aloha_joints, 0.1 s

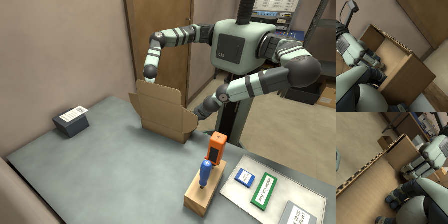R joints 91 21 64 72 39 -34 -132, 506 -53 816, 2 -3 -100, -25 97 -3, 26, tips 13 20 105, 18 59 105, 3 59 105, -10 59 102. L joints 99 34 56 105 26 0 -91, 459 67 826, -2 5 -100, -35 93 5, 26, tips 13 -23 103, 18 -60 105, 4 -63 104, -10 -64 102. Torso joints 723. Base. Camera 927 461 1391, -51 -61 -61, -76 65 -2
[1.720, 0.601, 0.982, 1.832, 0.456, -0.001, -1.588, 0.33, 0.013, -0.023, 0.103, 0.018, -0.060, 0.105, 0.004, -0.063, 0.104, -0.010, -0.064, 0.102, 1.587, 0.361, 1.109, 1.253, 0.682, -0.600, -2.298, 0.32, 0.013, 0.020, 0.105, 0.018, 0.059, 0.105, 0.003, 0.059, 0.105, -0.010, 0.059, 0.102, 0.723, 0.000, 0.000, 0.000]

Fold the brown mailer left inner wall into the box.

[1.723, 0.605, 0.980, 1.831, 0.454, -0.008, -1.592, 0.12, 0.014, -0.038, 0.099, 0.018, -0.052, 0.103, 0.004, -0.060, 0.104, -0.010, -0.062, 0.101, 1.574, 0.352, 1.097, 1.243, 0.681, -0.585, -2.302, 0.37, 0.013, 0.020, 0.104, 0.018, 0.067, 0.107, 0.003, 0.059, 0.105, -0.010, 0.059, 0.102, 0.722, 0.000, 0.000, -0.001]
